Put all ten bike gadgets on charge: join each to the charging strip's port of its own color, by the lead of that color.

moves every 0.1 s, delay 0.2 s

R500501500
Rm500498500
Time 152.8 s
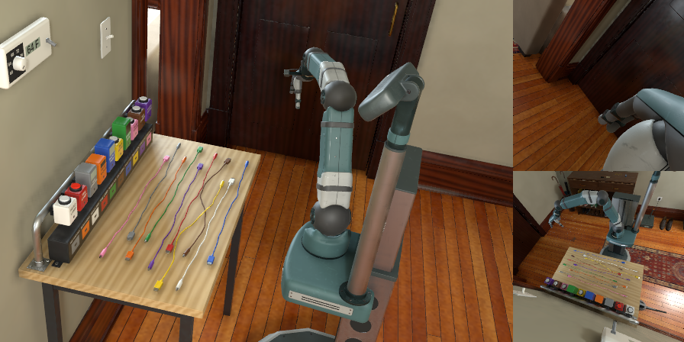C533 R565753760499600500491500600096t515488623i521606624m504606625e580694644

Ri498500500m500481499
Ri496500500m500456485
Ri495500500m501446462
Rm502461457
Ri498500500m502484470
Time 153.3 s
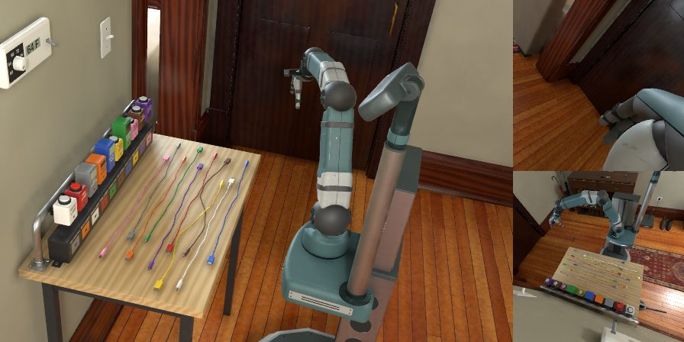C533 R565753760499600500491500600085t515488623i518605624m504571616e580694644

Rm501496488
Rm500499493
hold
Rm500500497
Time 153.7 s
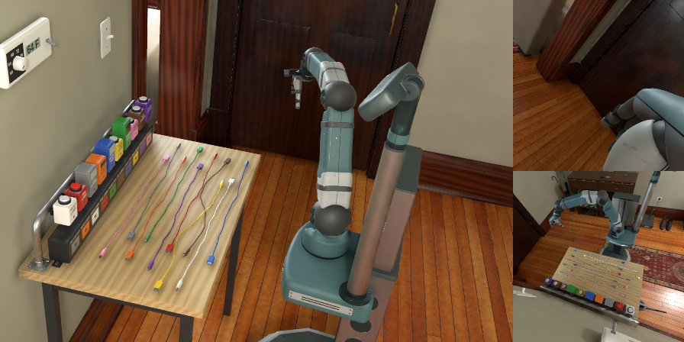C533 R565753760499600500491500600072t515488623i516605624m506544578e580694644

R500502500
Re500494500
Re500490500
Re500487501
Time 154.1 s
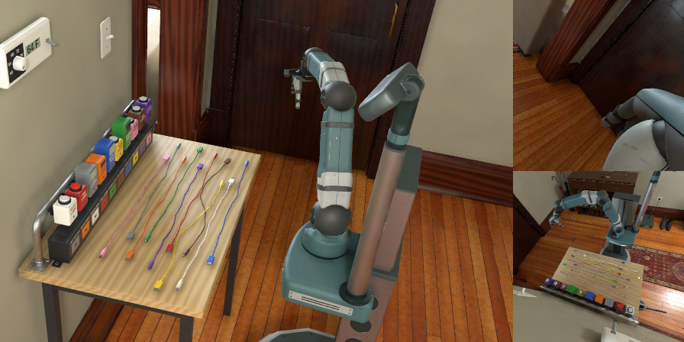C533 R565754760499600500491500600072t515488623i515606624m506544574e580694644

Re500487501
Re500485502
Re500483502
Re500481503
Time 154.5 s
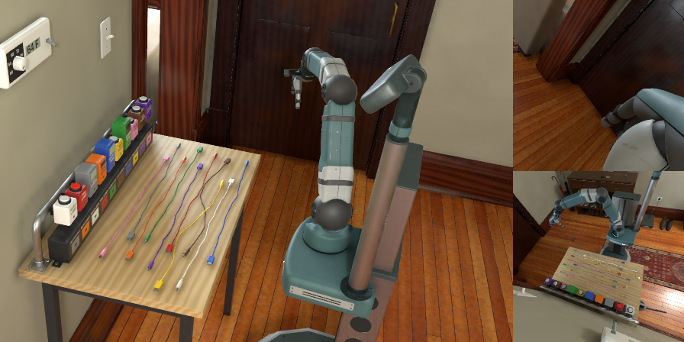C533 R565754760499600500491500600072t515488623i515606624m506544574e580689645

Re500480503
R500502500e500480504
Re500480504
Re500480505
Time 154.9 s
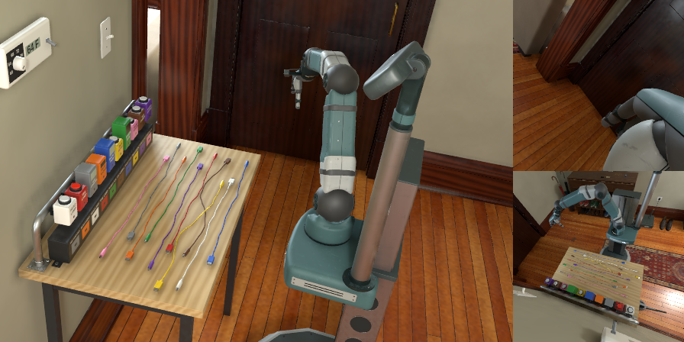C533 R565754760499600500491500600072t515488623i515606624m506544574e580682646

Re500480505
Re500480505
Re500481505
Re500483505
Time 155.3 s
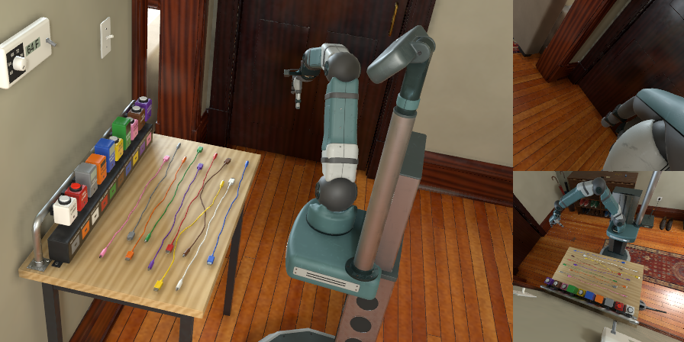C533 R565754760499600500491500600072t515488623i515606624m506544574e580674649

Re500484504
R500500500e500486504
Re500487503
Re500490502
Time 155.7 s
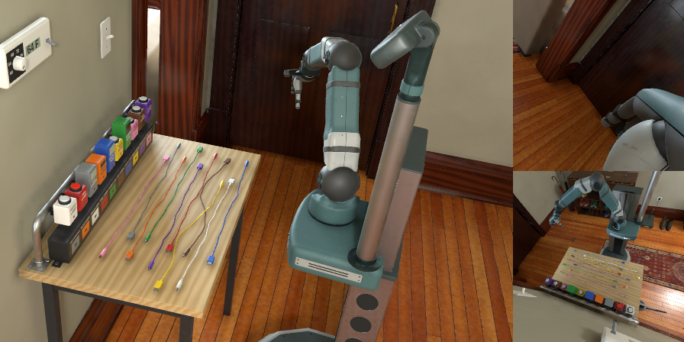C533 R565754760499600500491500600072t515488623i515606624m506544574e579667651

Re500492502
hold
hold
hold
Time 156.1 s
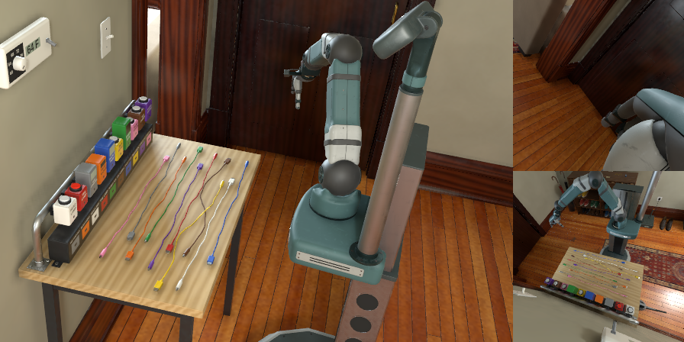C533 R565754760499600500491500600072t515488623i515606624m506544574e579663653

hold
R499502495501498499500t500505501i500495501
R498506488501494496500t500512501i500489501
R495512476503489493500t500514501i500486501
R493517466504484490500t500511498i500487494
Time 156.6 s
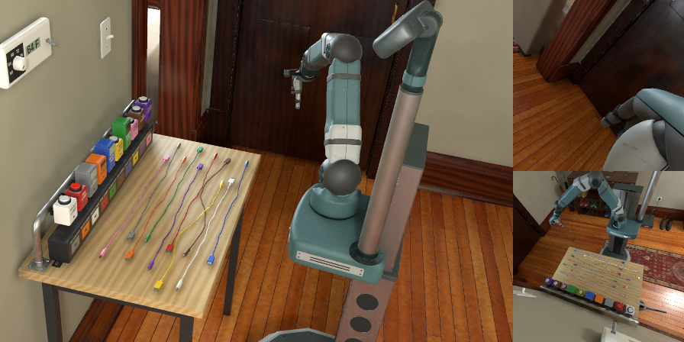C533 R565754760500600500490500600070t515489623i516604624m506544574e579662653

R491522455505480487500t500510492i500487486
R489525449506476485500t500513484i500488484
R488526446507475483500t501510485i501490489
R488526447507475484500t501511490i501490496
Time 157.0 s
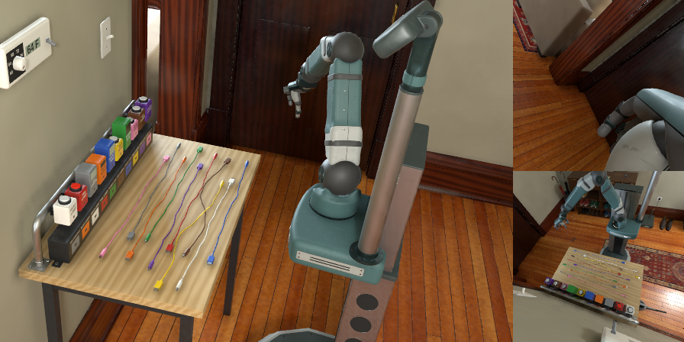C533 R563760747512599508469497595043t515506622i516584619m506544574e579658646

R490524453506478485500t501510496i501492499
R491520461505482488500t501506499
R494514473504487491500
R496509483502492495500
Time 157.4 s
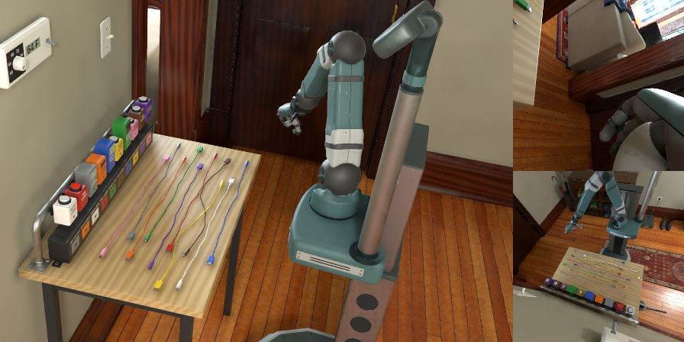C533 R560770726529592526438497579021t517521607i517570608m506544574e577654637

R498505492
R498503498500499499500
hold
Rt499497499i500498499
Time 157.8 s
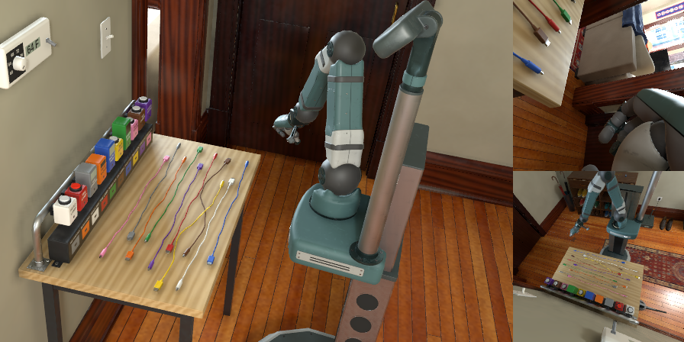C533 R559773718533588534428500570018t517523607i517569608m506544574e577654635

R500501500t499504498i501492497m500500498
Rt500501500i500499500m500499500
Rt501503500i500502501m500500501
R500502500m500500501
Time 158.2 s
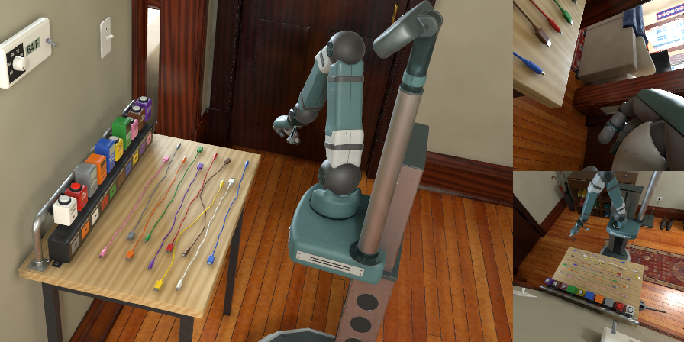C533 R559774718533588534428500569017t517523606i518566607m506544574e577654635

Rt500501500
hold
hold
B499500502
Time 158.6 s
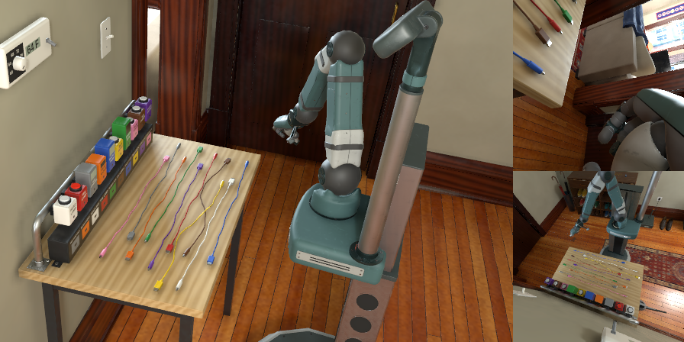C533 R559774718533588534428500570015t517526606i518568608m506543574e576654635

B495500508
B489500517
B483500526
R500501499500500500500 B477499535
B471499544
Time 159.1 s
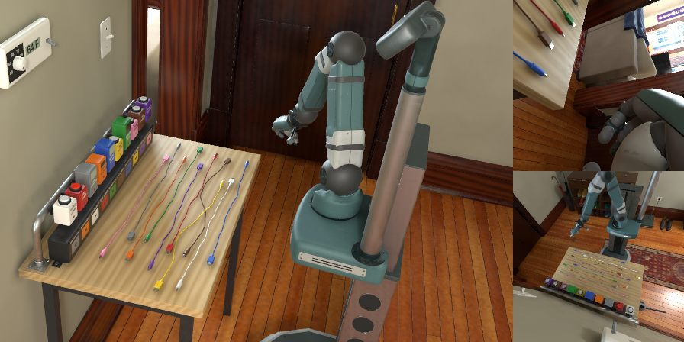C533 R558774717532588535427500568015t517526606i518568608m506543574e578654634

B466498551
B461498557
R499501500 B457498565
B453497570
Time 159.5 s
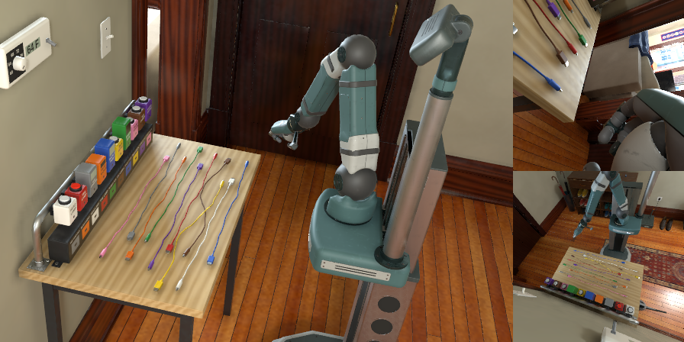C533 R556774709528588538419500559015t517526606i518568608m506543574e585654629

B450496576
R500501500500500500500 B447496580
B445496581
R500501500 B444496583
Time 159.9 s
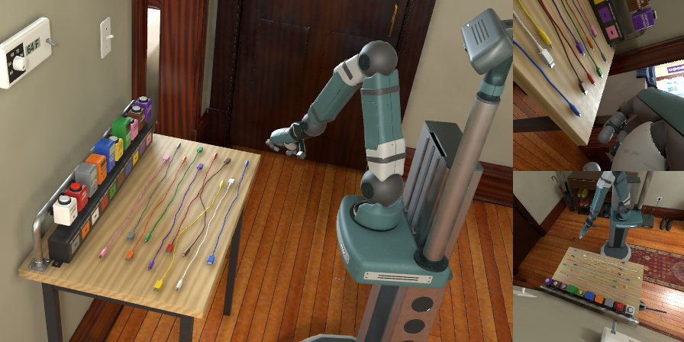C533 R553774694520588543409500541015t517526606i518568608m506543574e598654622

B443495586
B443495587
B443495585
B444495583
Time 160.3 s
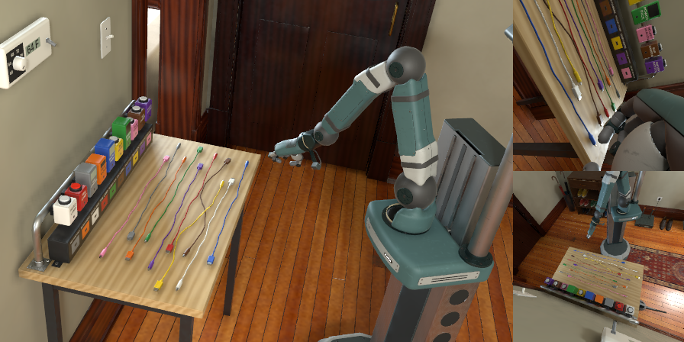C533 R555774677509588546402500518015t517526606i518568608m506543574e616654618

B445495581
B448496576
B451496571
B454497568
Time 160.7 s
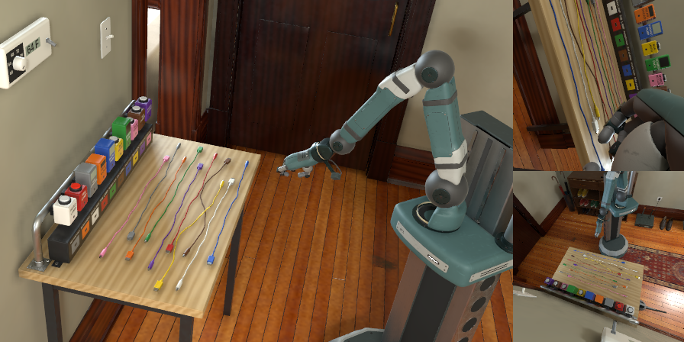C533 R561774660497588547400500494015t517526606i518568608m506543574e634654617

B459497562
B464497554
B468498547
R495502489 B473498539
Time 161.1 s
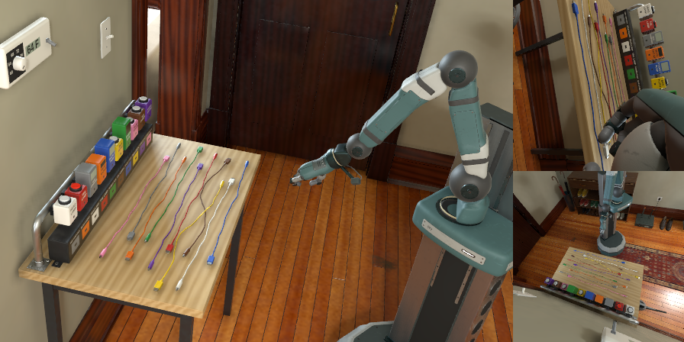C533 R569774650487588545404500473015t517526606i518568608m506543574e648654621

B479498530
R497501490 B485499522
B490499514
hold
